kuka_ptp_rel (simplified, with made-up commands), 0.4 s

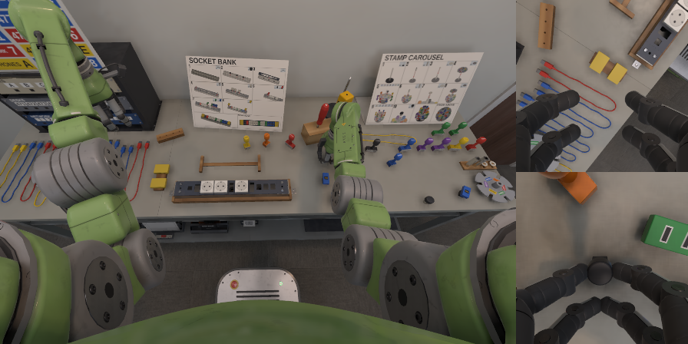R joints 11 24 25 41 145 109 -55, 597 -295 31, 0 0 -100, -99 -15 0, 18, tips 18 -19 146, 18 16 147, -18 4 147, -18 -7 146. L joints 23 23 84 8 65 -154 74, 551 397 330, 0 0 -100, -85 -52 0, 41, tips 19 28 147, 18 -29 146, -18 -29 147, -18 28 147. Torso joints 751. Base. Camera 101 -1 800, 49 -1 -87, -2 -100 0

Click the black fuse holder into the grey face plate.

R: PTP_REL {A1 -0.66, A2 -4.95, A3 11.37, A4 3.07, A5 -7.74, A6 14.10, A7 -10.04}
R: GRIP(3.8)
L: PTP_REL {A1 0.04, A2 -0.07, A3 0.09, A4 0.00, A5 0.03, A6 -0.02, A7 -0.01}
L: GRIP(40.8)
